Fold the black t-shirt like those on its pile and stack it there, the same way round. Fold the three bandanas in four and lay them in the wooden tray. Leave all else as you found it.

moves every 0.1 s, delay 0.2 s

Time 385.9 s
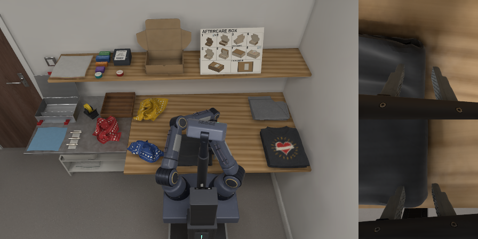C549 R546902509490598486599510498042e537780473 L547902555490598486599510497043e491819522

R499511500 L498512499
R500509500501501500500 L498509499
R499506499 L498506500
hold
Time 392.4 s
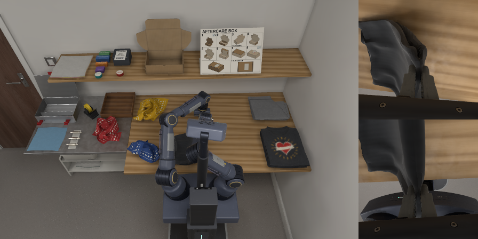C549 R528861512493599486600507499007e516789445 L529861558493599486600507499008e477801513

R497464505501497495500 L491463503501497496500
R500462507502493494500 L489462504502493495500
R503463508502489494500 L487464504502489495500
R506462511502486494500 L485462505503486494500
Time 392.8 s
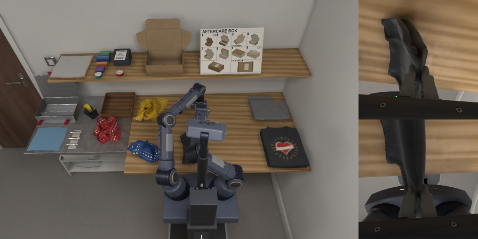C549 R526845515501599486600500504007e515790445 L525845561501599486600500504008e474797511

R508462514503485494500 L484462505503485494500
R510465516503484493500 L484464504503484493500
R510470516503484493500 L485470504503484493500
R509480516503484494500 L488479502503485495500
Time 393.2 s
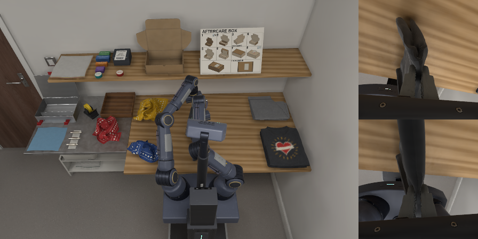C549 R530829520512599490597490524007e519786448 L519830565513599490597490524008e471794508

R509487516504484495500e508493507 L489486501503485496500
R509491515504484496500 L490491498504484496500
R508493515505483497500 L491493497505483497500
R508494515505483497500 L491494495505483497500
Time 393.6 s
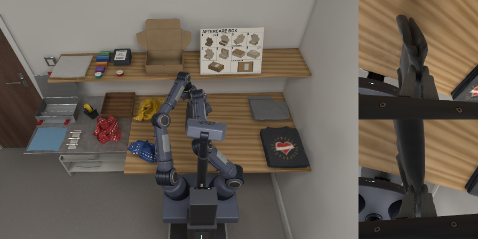C549 R535821526523597497587481545007e523783452 L514822567523597496587481545007e466792505

R508495515505484497500 L491495495504484497500
R508495516505484497500 L491495494504484497500
R507496515504484497500 L492495493505484498500
R507496515504483497500 L493495492505484498500
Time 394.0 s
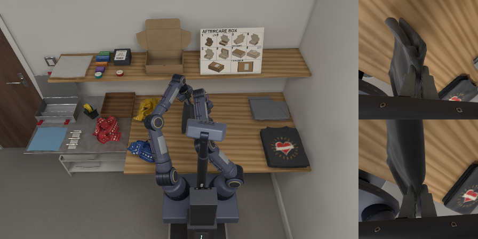C549 R539819533528596508573473563007e527781452 L509820567528596508573474563007e457786497

R507497515505483498500 L494496492505484497500
R507497516505483498500 L494497492504483497500
R506497515505484497500 L495497491504484497500
R505497515505484497500 L497497491504484498500
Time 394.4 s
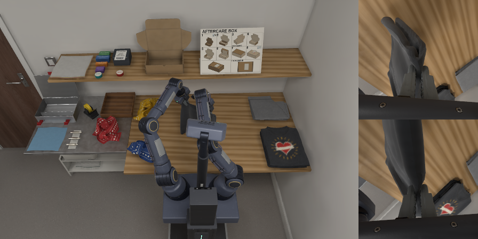C549 R543818539529594520554466577007e530779450 L505818565529593521554466577007e451781487

R504498514505483498500 L498497491505484498500
R503498514505483499500 L500497491505484499500
R502497514505484500500 L501497491504484500500
R501498515504484501500 L501497491504483501500
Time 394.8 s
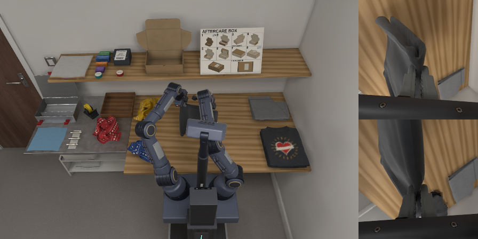C549 R546817545527591533532460586007e534776449 L503817562527590533532459585007e448777477

R500498515504483502500 L501498491504483502500
R500498514505483501500 L502498490504484502500
R499498514505483501500 L503498489504483501500
R498498513504483501500 L503498489504484501500
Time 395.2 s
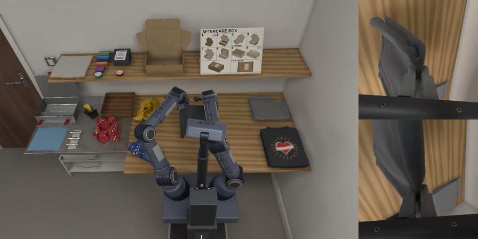C549 R548817552518588544511454588007e541773448 L503817558517588544511454588007e448774469

R498498514504483501500 L503498490504484501500
R497498514505483502500 L504498489504483501500
R496498513505484502500 L505498488504483501500
R494498513504484501500 L506499488504483501500
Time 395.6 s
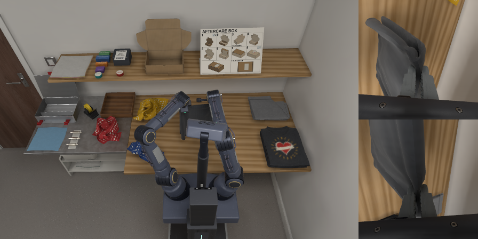C549 R548816558506585552489449585007e550770450 L503816554506585552490448585007e449773464

R494499513504483501500 L507499488504484501500
R495499512504485501500 L507499489503486501500
R496498509503488501500 L506499490502488501500
R496498506502491501500 L504500492502490501500
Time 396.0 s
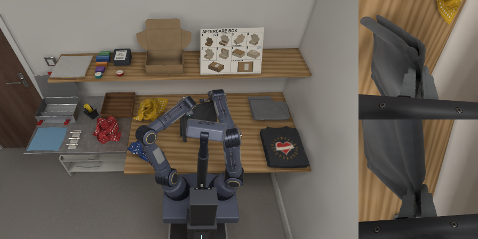C549 R547816565492582557470444577007e559769453 L504816549492582557470443577007e450772463

R497498504502494501500 L503500495502493500500
R499499502 L502499497501497500500
R500499500501498500500
hold
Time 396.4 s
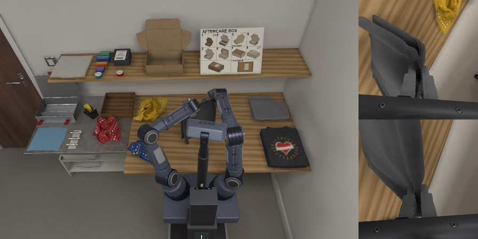C549 R546816568485580558462441572007e563768456 L505816546485580558461441571007e452771464

hold
hold
hold
hold
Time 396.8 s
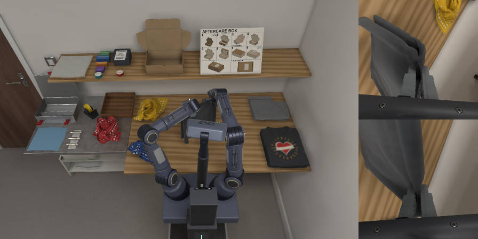C549 R546816568484580558461441571007e564768456 L505816546485580558461441571007e453771464

hold
hold
hold
hold
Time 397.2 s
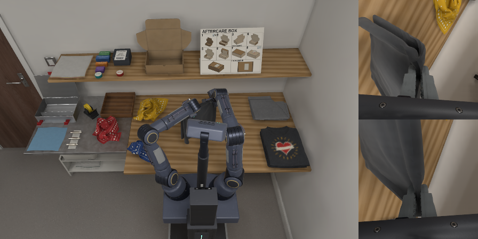C549 R546816568484580558461441571007e564768456 L505816546485580558461441571007e453771464

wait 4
R500498499 L500497499
R500492499e497493499 L500492499e499494501
R500484499e497485499 L500485498e499485501
R500481498e499480500 L500481498e499481501
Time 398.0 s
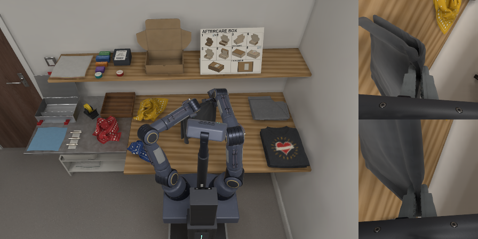C549 R546816568484580558461441571007e564768456 L505816546485580558461441571007e453771464

R500484498e500483500 L501483499e500483501
R501491499e500491500 L501491499e501491501
Re500498500
L500499499
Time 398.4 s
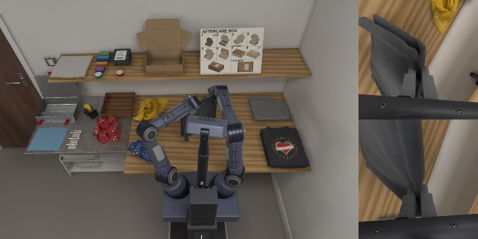C549 R546809568485580558461441571007e563762456 L505809546485580558461441571007e452765464

R500498499
hold
hold
hold
B500496495
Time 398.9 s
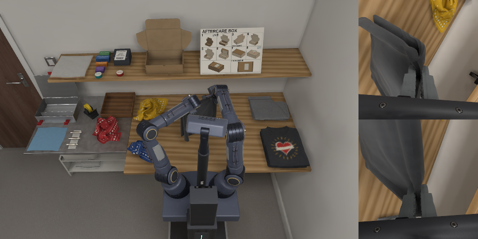C549 R546808568484580558461441571007e563761456 L505809546485580558461441571007e452764464

B500486485
B499473471
B498461457
R505499499 B497451446
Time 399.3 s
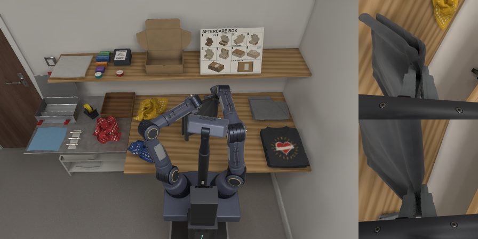C549 R552808567487580558463442572007e566761455 L511809547487580558463441572007e455764466

B497444438
B496438431
B495435427
B495436428
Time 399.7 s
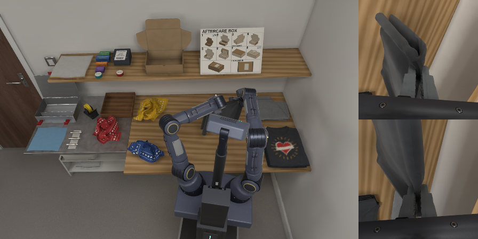C549 R597808558496580560476441577007e589761446 L553809544496580560476441577007e481764473

B495437429
B496445438
B497452447
B498462458
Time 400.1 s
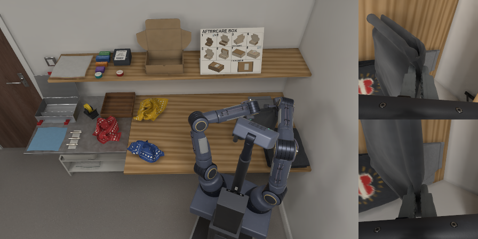C549 R650808535509580559492441581007e618761428 L604809531509580559493441581007e518764477

B499473469
B500486484
hold
hold
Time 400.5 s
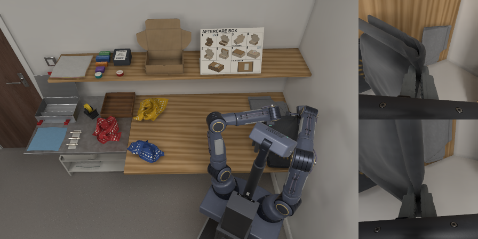C549 R676808519515580558502441581007e633761414 L630808520515580558502441581007e541764476

R500499499500501500500
hold
hold
hold
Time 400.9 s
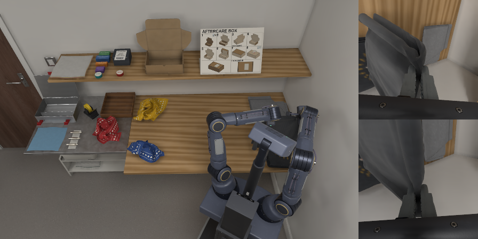C549 R675808519516580558502441581007e634761413 L629809520516580558502441581007e543764476

hold
hold
hold
hold
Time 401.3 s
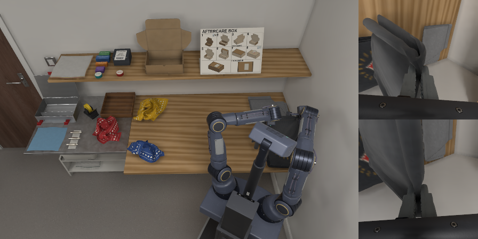C549 R676808519516580558502441581007e634761413 L629809520516580558502441581007e543764476

hold
hold
hold
hold
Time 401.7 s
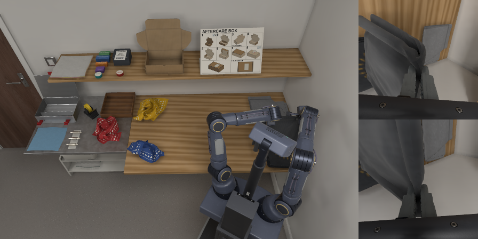C549 R675808519516580558502441581007e634761413 L629809520516580558502441581007e543764476

hold
hold
hold
hold
